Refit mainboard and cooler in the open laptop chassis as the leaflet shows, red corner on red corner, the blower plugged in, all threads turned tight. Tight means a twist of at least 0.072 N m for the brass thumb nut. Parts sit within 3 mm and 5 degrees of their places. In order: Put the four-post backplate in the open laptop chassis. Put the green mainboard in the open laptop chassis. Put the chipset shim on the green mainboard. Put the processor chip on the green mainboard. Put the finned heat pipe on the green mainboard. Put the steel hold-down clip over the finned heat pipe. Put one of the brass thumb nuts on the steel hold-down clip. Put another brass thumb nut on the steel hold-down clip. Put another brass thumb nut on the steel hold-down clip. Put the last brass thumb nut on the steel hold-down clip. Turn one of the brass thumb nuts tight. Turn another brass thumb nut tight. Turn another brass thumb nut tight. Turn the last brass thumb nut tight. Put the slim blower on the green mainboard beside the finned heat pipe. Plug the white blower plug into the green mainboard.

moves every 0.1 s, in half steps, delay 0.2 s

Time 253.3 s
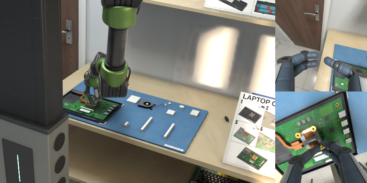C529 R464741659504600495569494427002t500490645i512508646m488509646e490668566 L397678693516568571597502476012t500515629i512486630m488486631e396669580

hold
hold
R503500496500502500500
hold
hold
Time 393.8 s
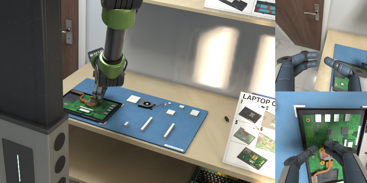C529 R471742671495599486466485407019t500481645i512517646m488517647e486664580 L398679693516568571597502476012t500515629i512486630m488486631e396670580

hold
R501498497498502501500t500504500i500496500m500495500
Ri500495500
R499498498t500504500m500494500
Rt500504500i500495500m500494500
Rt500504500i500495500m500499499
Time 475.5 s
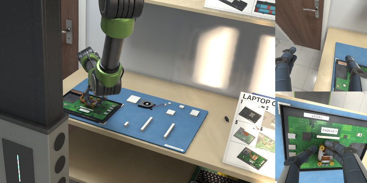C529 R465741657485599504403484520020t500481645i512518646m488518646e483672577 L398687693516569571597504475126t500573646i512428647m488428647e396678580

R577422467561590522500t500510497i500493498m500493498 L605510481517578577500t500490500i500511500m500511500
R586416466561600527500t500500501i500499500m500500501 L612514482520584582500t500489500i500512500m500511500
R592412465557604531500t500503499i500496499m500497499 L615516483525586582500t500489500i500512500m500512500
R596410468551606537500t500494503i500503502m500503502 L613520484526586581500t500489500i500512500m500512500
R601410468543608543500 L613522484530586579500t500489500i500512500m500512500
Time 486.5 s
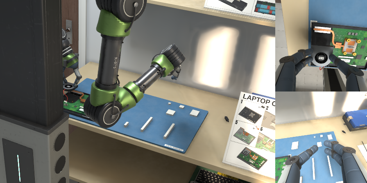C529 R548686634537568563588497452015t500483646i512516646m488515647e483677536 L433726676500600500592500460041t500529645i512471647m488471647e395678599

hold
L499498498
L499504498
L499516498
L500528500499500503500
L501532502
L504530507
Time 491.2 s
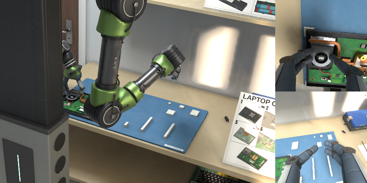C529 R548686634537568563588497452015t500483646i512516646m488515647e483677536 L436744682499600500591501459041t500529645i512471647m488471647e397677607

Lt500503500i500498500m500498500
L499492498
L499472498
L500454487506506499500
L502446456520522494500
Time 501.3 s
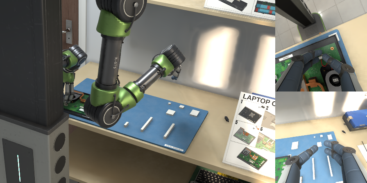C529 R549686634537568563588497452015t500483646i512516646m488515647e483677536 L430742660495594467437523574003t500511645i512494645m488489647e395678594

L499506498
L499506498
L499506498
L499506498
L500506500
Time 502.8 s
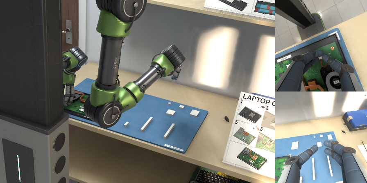C529 R549686634537568563588497452015t500483646i512516646m488515647e483677536 L430744661495594467438523575001t500511645i512497644m488489647e396678595

L499504498
L499506498t500497499m500507497
L499506498t500496499i500501500
L499506498t500495498m500508496
L499498498t500494498i500502499m500509496
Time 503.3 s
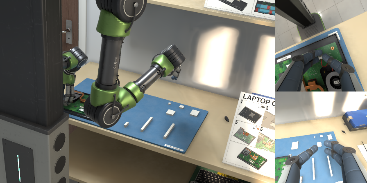C529 R549686634537568563588497452015t500483646i512516646m488515647e483677536 L430744660495594467438523575002t500511645i512495645m488489647e396678595

L499498498i500502499
Lt500495498m500510496
hold
hold
hold
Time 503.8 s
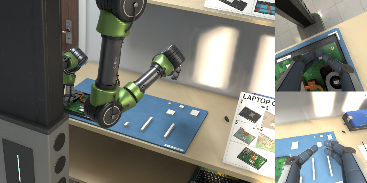C529 R549686634537568563588497452015t500483646i512516646m488515647e483677536 L430744661495594467438523575000t500510645i512497644m488489646e396678595

Lt500497499m500506498
Lt500499500m500502500
Lt500501500i500499500m500499500
Lt500502500i500497500m500498500
Lt500504499i500495500m500497499
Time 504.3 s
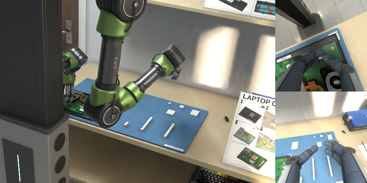C529 R548686634537568563588497452015t500483646i512516646m488515647e483677536 L430744661495594467438523575001t500511645i512497644m488488647e396678595

Lt500504500i500495501m500496500
Lt500504500i500496500
Li500494501m500499500
L499496498i500494501
L499486498
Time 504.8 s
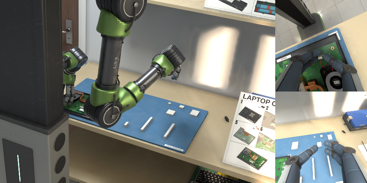C529 R549686634537568563588497452015t500483646i512516646m488515647e483677536 L430744661495594467438523575010t500515645i512492645m488484647e396678595

L499478498503496501500
L503476496508488503500i500498501
L506480495517476502500t500500501i500498501
L511488490526464502500i500498501
L514494488533454503500
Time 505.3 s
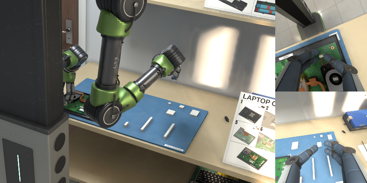C529 R549686634537568563588497452015t500483646i512516646m488515647e483677536 L431741660496595469435521573014t500517645i512486646m488484647e395678594

L519498488536448504500
L517498489536448504500i500499500
L513502491529456503500
L511504494522468502500
L507504496512482501500
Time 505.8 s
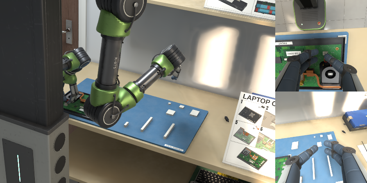C529 R548686634537568563588497452015t500483646i512516646m488515647e483677536 L434740659500600492413504550015t500517646i512485647m488484646e393678590

hold
hold
hold
L498502496
L496506497502500499500
L497508499
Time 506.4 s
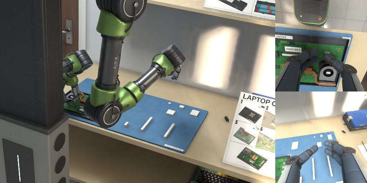C529 R549686634537568563588497452015t500483646i512516646m488515647e483677536 L435741659500600499408500540015t500517646i512484647m488484646e392678590

L499510498t500501500
L499512498
L499514498
L499516498
L499518498t500502501
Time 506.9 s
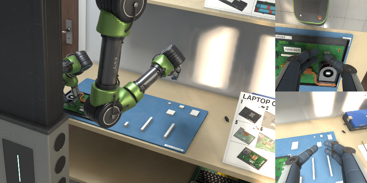C529 R549686634537568563588497452015t500483646i512516646m488515647e483677536 L435742659500600500408500540014t500516645i512484647m488484647e392678590

hold
Lt500503502
Lt500504502
Lt500504503
Lt500505503
hold
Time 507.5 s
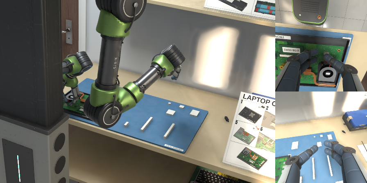C529 R548686634537568563588497452015t500483646i512516646m488515647e483677536 L435742659499600501408499540014t500515644i512484647m488484646e392678590

L499500498499500498500t500516503i500490500m500490500
L500470500t500528502i500482500m500482500
L495442503511488492500t500535501i500479500m500479500
L487424509529468478500t500522499
L474424511547446464500t500503499
L467428515557430454500t500494500
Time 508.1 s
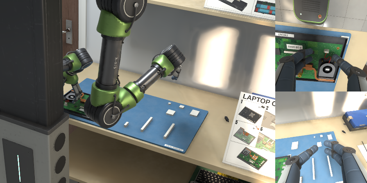C529 R549686634537568563588497452015t500483646i512516646m488515647e483677536 L435737659501600504407500537059t500543646i512467647m488467647e391678589

L460430519558420447500t500493500
L458430524553414441500t500496500
L457428529543412435500
L457426534532410431500
L455424535521408428500t500499500
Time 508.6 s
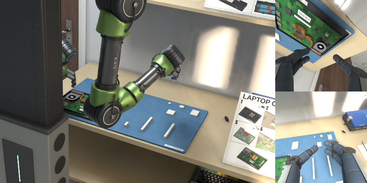C529 R548686634537568563588497452015t500483646i512516646m488515647e483677536 L429721664521585547405529490061t500540646i512462647m488462646e380676575

L454426537509408426500
L452428538499410424500
L451432541491412421500
L451436541483414421500
L452440543479414421500
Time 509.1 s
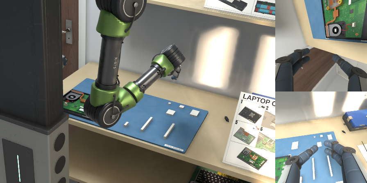C529 R548686634537568563588497452015t500483646i512516646m488515647e483677537 L419705673521568571457571445060t500539646i512462647m488462646e381674566

L452446543476416420500
L452452543475416421500
L451458541475418421500
L451462541476418420500
L452466538481420420500
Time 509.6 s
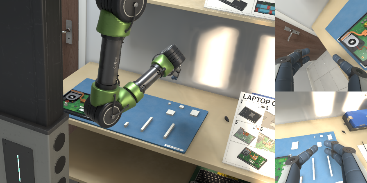C529 R549686634537568563588497452015t500483646i512516646m488515647e483677537 L409694682515569571540562432060t500539646i512462647m488462646e392677574

L454470537485422420500
L461476529490432429500
L469480523495446442500
L480488513498464461500
L489492506499480480500
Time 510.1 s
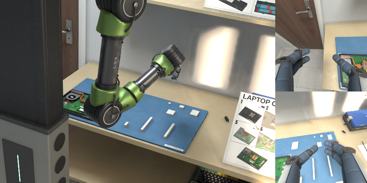C529 R548686634537568563588497452015t500483646i512516646m488515647e483677537 L400687691515570570592515465060t500539646i512462647m488462646e396678580

L496496502501492493500
hold
hold
L499500498
hold
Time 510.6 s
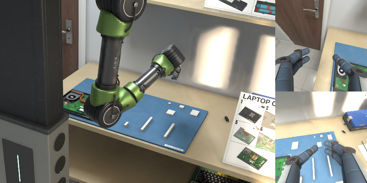C529 R548686634537568563588497452015t500483646i512516646m488515647e483677537 L398686692516568571597502477060t500539646i512462647m488462646e396678580

hold
hold
hold
hold
hold
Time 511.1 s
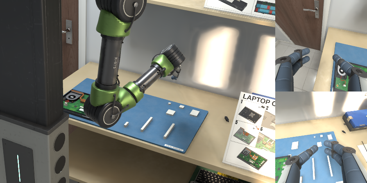C529 R548686634537568563588497452015t500483646i512516646m488515647e483677537 L398686692516568572597503476060t500539646i512462647m488462646e397678579

hold
hold
hold
hold
hold
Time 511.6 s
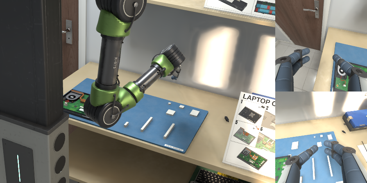C529 R548686634537568563588497452015t500483646i512516646m488515647e483677536 L398686692515568572597503476060t500539646i512462647m488462646e397678579

done
